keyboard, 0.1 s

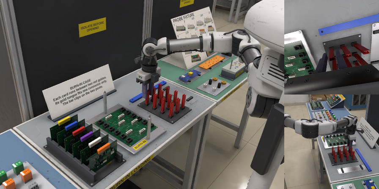R 56 672 1104, 1 100 0, 65 0 76, 28. Base. Camera 737, 2 52 85, 100 -5 0

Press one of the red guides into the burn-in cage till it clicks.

> x28
